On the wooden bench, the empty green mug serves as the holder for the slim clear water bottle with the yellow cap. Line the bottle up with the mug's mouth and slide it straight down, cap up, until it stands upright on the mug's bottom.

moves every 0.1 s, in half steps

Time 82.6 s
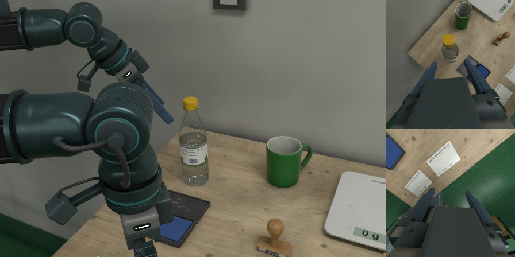C530 R477613343499600500531500405080e452550342 L477603445551584516531500405070e421550432

hold
L497494499
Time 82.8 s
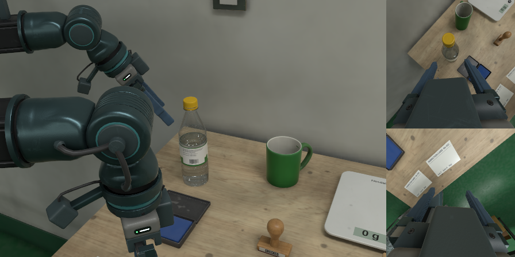C530 R477613343499600500531500405080e452550342 L477603445551584517531500405070e420550432

hold
hold
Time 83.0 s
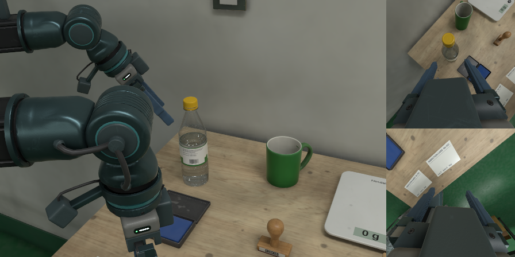C530 R477613343499600500531500405080e452550342 L477603445551584517531500405070e421550432

L510496505
L525496510
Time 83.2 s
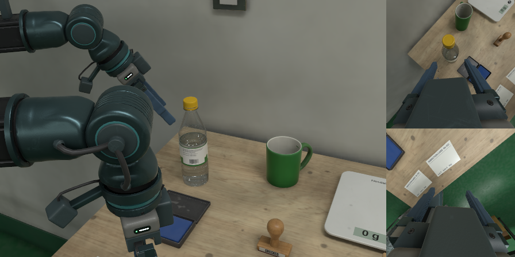C530 R477613343500600500531500405080e452550342 L479603445551584517531500405070e421550432

L539496513
L544498515
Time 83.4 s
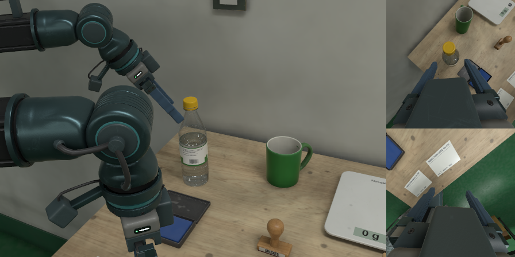C530 R477613343499600500531500405080e452550342 L484603447551584517531500405070e426550433

L544496515
L543496516500500500460
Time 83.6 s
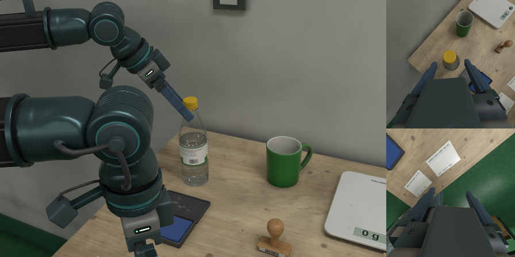C530 R477613343499600500531500405080e452550342 L489603448551584517531500405070e431550435

L535496514500500500460
L524496509500500500460
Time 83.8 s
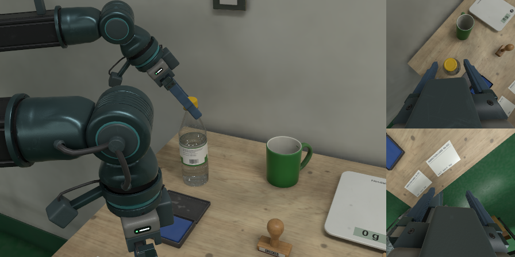C530 R477613343499600500531500405080e452550342 L493604450551584517531500405059e435550436

L509496504500500500460
L501496502500500500460
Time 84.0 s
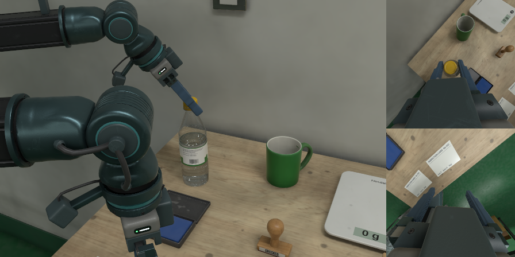C530 R477613343499600500531500405080e452550342 L494604450551584517531500405037e437550437

L498494501500500500463
hold
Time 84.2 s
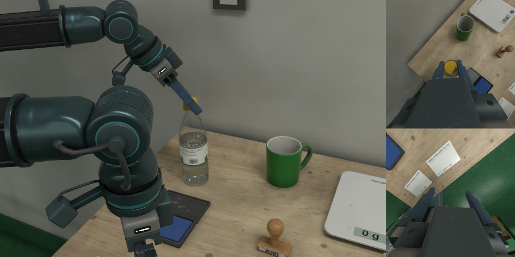C530 R477613343499600500531500405080e452550342 L493604450551585516531500405031e437550437

hold
hold
hold
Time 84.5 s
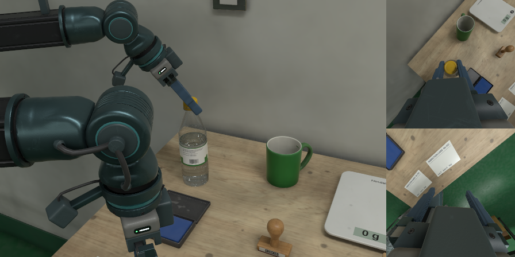C530 R477613343499600500531500405080e452550342 L494604450551584517531500405030e437550437

R498492501 L497492499
R498482501e501486502 L497480499e500486500
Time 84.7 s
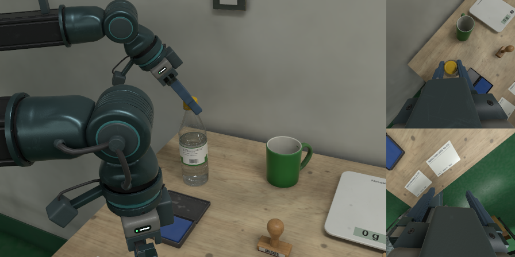C530 R477613343499600500531500405080e452550342 L494603450551585517531500405030e437550437

R496466500e500470500 L497466499e500470500
R496452500e500460500 L497450499e497460499
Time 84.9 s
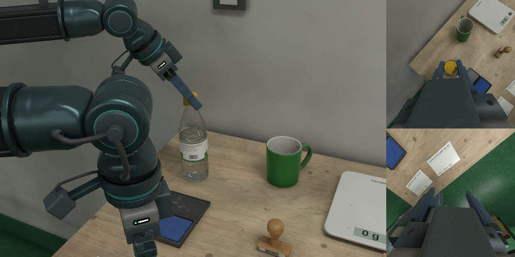C530 R477610343499600500531500405080e452547342 L494601450551585517531500405030e437547437

R497440499e500454500 L497438499e492454498
R498436501e503454501 L496434500e489454497
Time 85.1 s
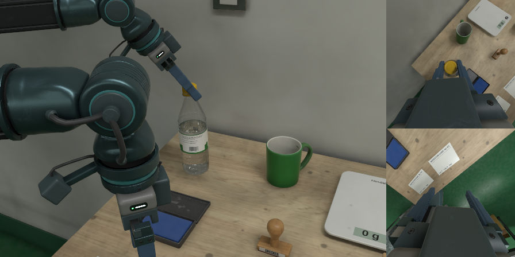C530 R477604343499600500531500405080e452542342 L494594450552584517531500405030e436542436

R497438499e501456502 L496436500e492456498
R497438499e500456500 L497440499499500503500e497456499
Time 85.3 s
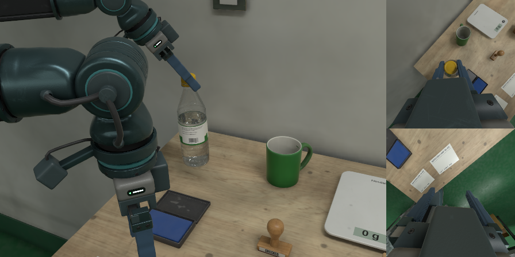C530 R477599343499600500531500405080e452537342 L493588450553583517531500405030e436537436

R497438499e500456500 L498442501e500456500
R498438501e501456502 L498444501e501456502
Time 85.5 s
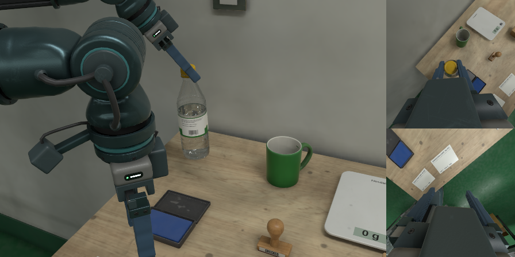C530 R477595343499600500531500405080e452532342 L494584450553583517531500405030e436532436

R498440501e501456502 L496444500e501456502
R497448502e501456502 L496452500e506456501
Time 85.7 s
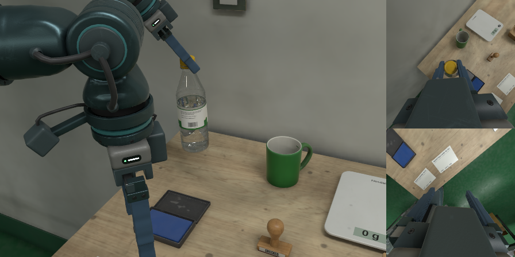C530 R477589343499600500531500405080e452527342 L494578450553583517531500405030e436527436

R496462500e500466500 L497466499e508466502
hold
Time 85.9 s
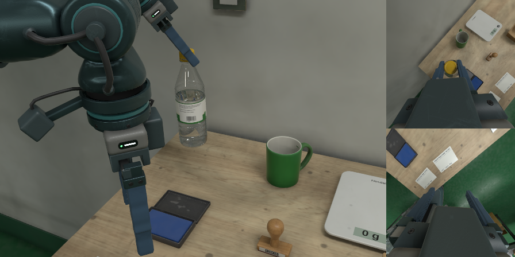C530 R477586343499600500531500405080e452523342 L494576450551584517531500405030e437523437

L497494499
hold
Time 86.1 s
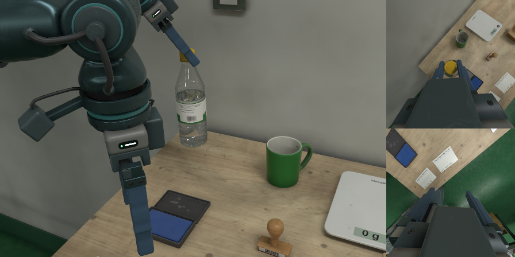C530 R477586343499600500531500405080e452523342 L494576450551584517531500405030e437523437

hold
L512494500
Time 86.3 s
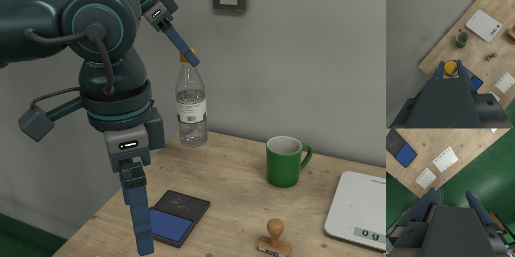C530 R477586343499600500531500405080e452523342 L494576450551584517531500405030e437523436

L529494498
L557494497500502500500
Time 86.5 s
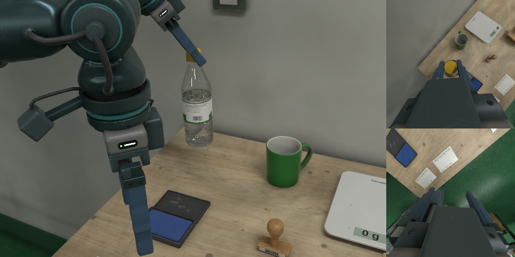C530 R477586343499600500531500405080e452523342 L498576450551584517531500405030e440523436

L580494495500504500500
L595494493500504500500
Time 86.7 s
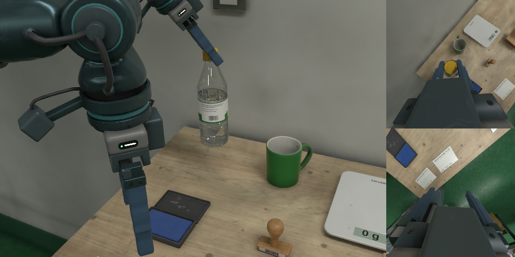C530 R477586343499600500531500405080e452523342 L508576449552584516529500404030e448523436

L599494493500504500500
L600494494500504500500
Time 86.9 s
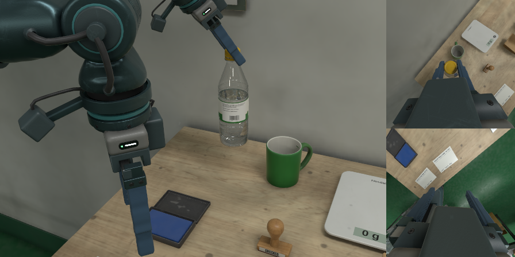C530 R477586343499600500531500405080e452523342 L519576449552584515528501404030e459523436

L599494493
L595492493499502498500
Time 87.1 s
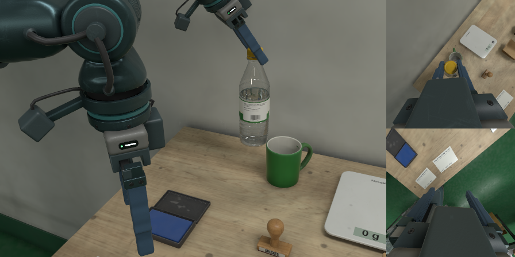C530 R477586343499600500531500405080e452523342 L530576448552584515527500404030e470523436

L586492494499502498500
L563492496
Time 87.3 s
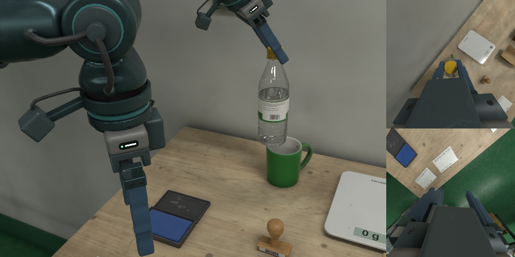C530 R477586343499600500531500405080e452523342 L539576447552584514526500404030e480523436

L541494498
L519492500
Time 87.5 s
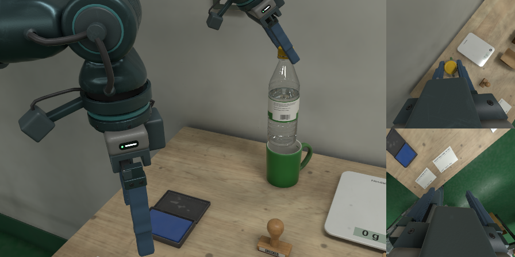C530 R477586343499600500531500405080e452523342 L543576447552584514526500404030e485523436

L506492501
hold
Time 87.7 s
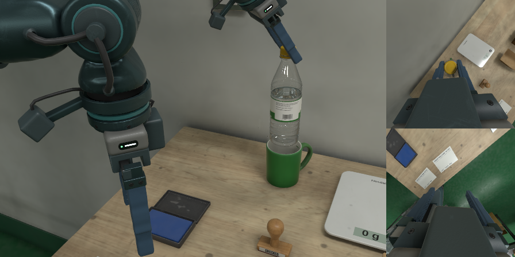C530 R477586343499600500531500405080e452523342 L544576447553584514526500404030e486523436

L498494501
hold
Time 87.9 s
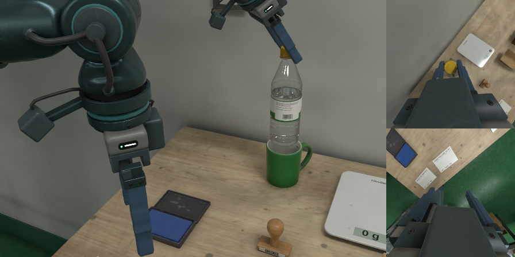C530 R477586343499600500531500405080e452523342 L544576447552584514526500404030e486523436

hold
hold
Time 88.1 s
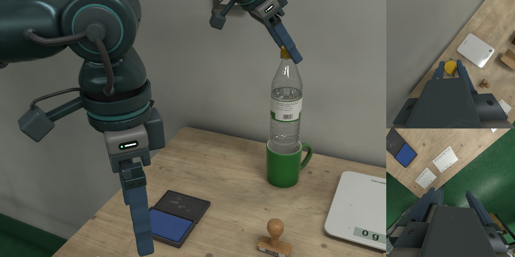C530 R477586343499600500531500405080e452523342 L544576447552584514526500404030e486523436

hold
hold
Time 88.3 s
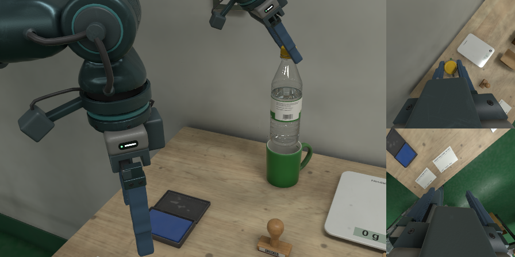C530 R477586343499600500531500405080e452523342 L544576447552584514526500404030e486523436

hold
hold
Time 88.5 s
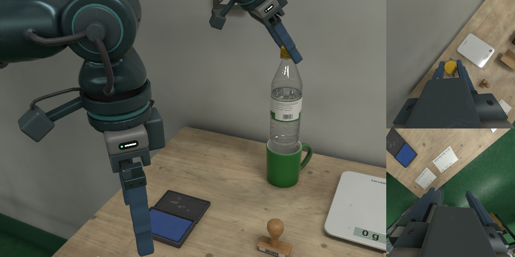C530 R477586343499600500531500405080e452523342 L544576447552584514526500404030e486523436

R497498499 L496496500
R497510499e503514501 L496508500e501514502
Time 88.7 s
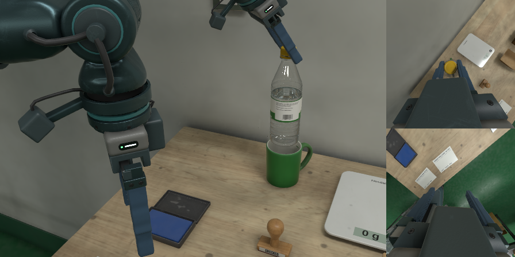C530 R477586343499600500531500405080e452523342 L544576447552584514526500404030e486523436

R498526501e503530501 L496524500e503530501
R498542501e503540501 L497540499e506540501
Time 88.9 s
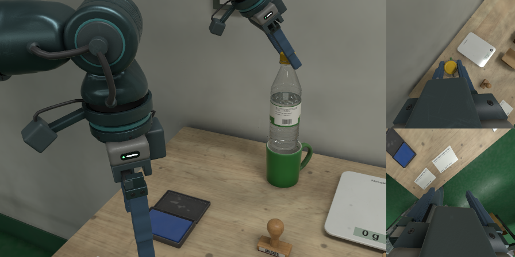C530 R477590343499600500531500405080e452526342 L544580447552584514526500404030e486526436

R498552501e501544502 L497550499e511544503
R496554500e501546502 L497552499e511546503
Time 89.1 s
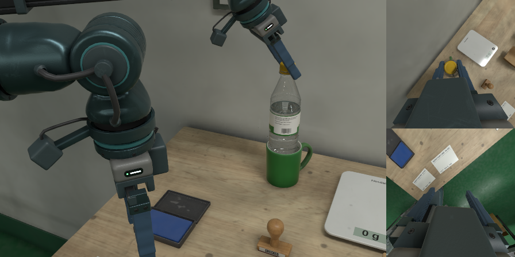C530 R477595343499600500531500405080e452531342 L544586447551585514526500404030e487531436

R496552500e501544502 L496548500e507544503
R497554499e503544501 L496548500e507544503
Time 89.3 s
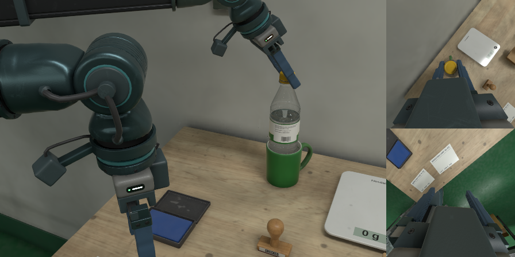C530 R477599343499600500531500405080e452536342 L544590447551585514526500404030e487536436

R498554501e503544501 L496548500e507544503
R498554501e503544501 L496548500e506544501
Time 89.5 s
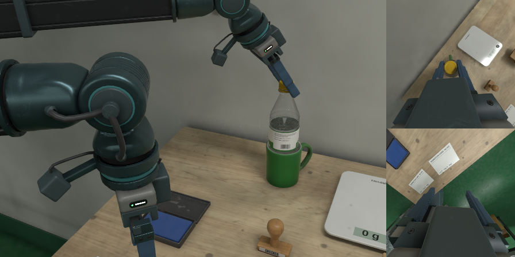C530 R477604343499600500531500405080e452541342 L544595447551585514526500404030e487541436

R498548501e501544502 L496544500e503544501
R497538499e500542500 L496532500e497542499
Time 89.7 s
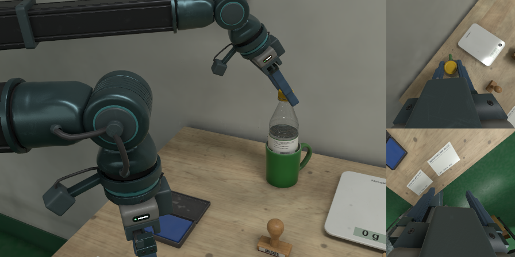C530 R477610343499600500531500405080e452546342 L544601447552584514526500404030e487546436

R496520500e500524500 L497514499e500524500
L497498499500500500500
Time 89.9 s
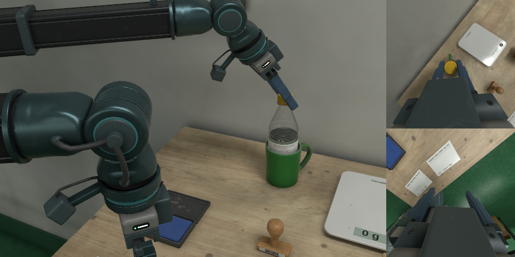C530 R477612343500600500531500405080e452549342 L544602447553584515526500404030e486549436

hold
hold
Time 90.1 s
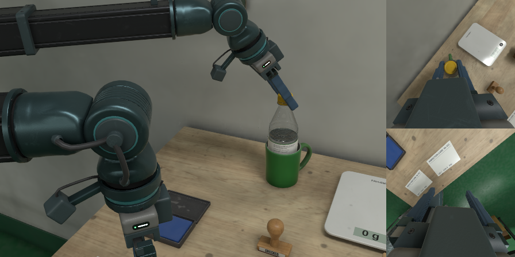C530 R477612343500600500531500405080e452549342 L544602447553584514526500404030e486549436

hold
L498494501500500500500
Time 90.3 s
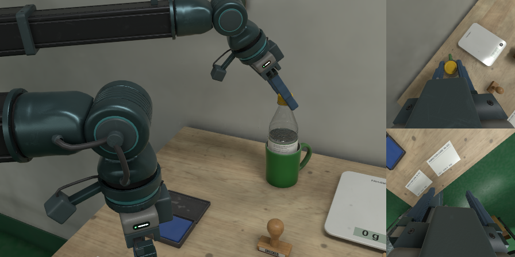C530 R477612343499600500531500405080e452549342 L544602447553584514526500404030e486549436

hold
hold
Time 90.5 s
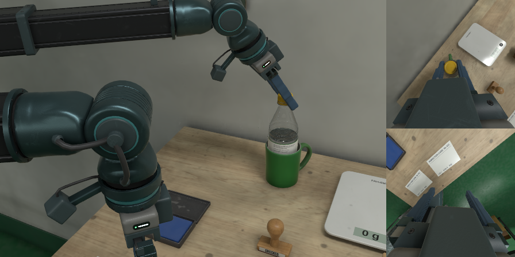C530 R477612343499600500531500405080e452549342 L544602447553584514526500403030e486549436

hold
L498494501500500500520
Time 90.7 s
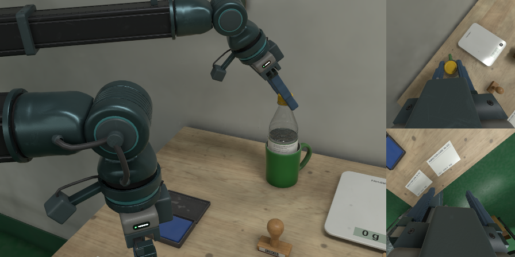C530 R477612343499600500531500405080e452549342 L544602447553584514526500403030e486549436

L498496501
hold
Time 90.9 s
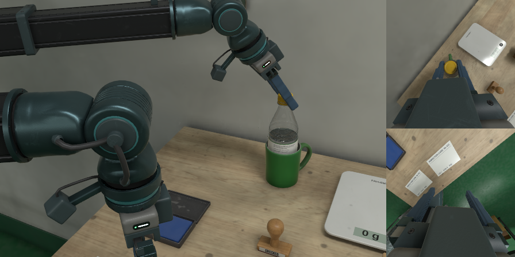C530 R477612343500600500531500405080e452549342 L544602447553584514526500403033e486549436

hold
hold
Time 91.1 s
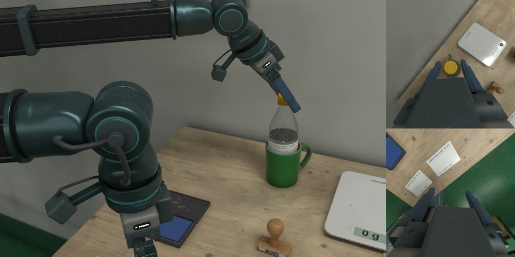C530 R477612343499600500531500405080e452549342 L544602447553584514526500403050e486549436

R497496499
L497494499500500500530
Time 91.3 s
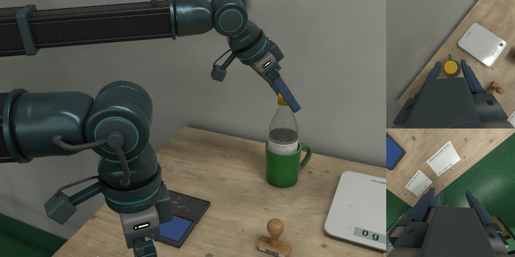C530 R477612343499600500531500405080e452549342 L544602447553584514526500403058e486549436

L486496497
L470496493
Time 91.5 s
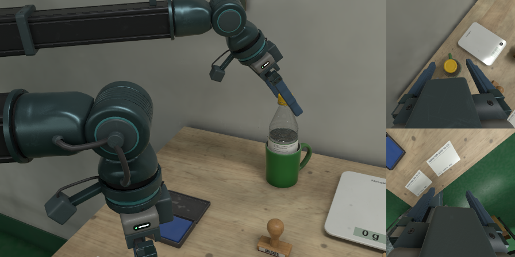C530 R477612343499600500531500405080e452549342 L542602447552584514526500403080e485549436

L448496488
L428496483
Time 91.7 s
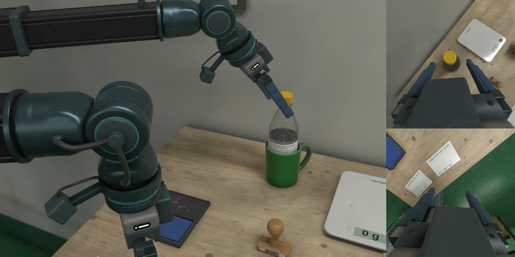C530 R477612343499600500531500405080e452549342 L536602445552584514526500403080e481549435

L417496481
L415496477
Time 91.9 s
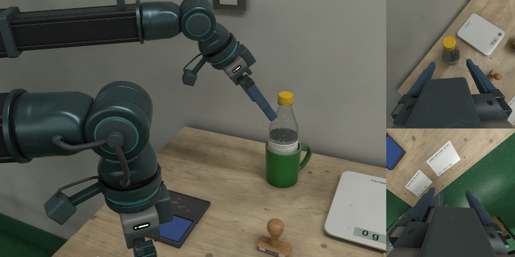C530 R477612343499600500531500405080e452549342 L527602443553584514526500404080e472549433

R498496501 L426496480
L444496485
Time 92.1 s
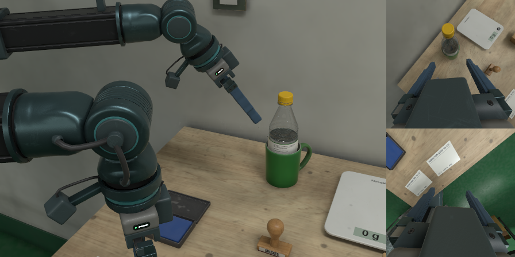C530 R477612343499600500531500405080e452549342 L520602441553584514526500404080e464549431

L467498492
L485498498
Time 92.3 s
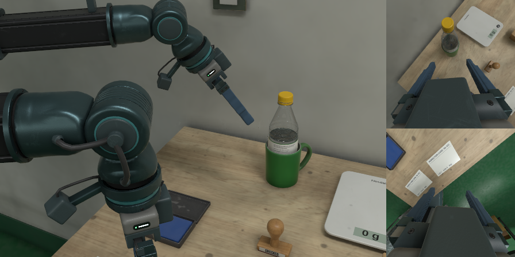C530 R477612343499600500531500405080e452549342 L517602440552584514526500403080e460549430

hold
hold
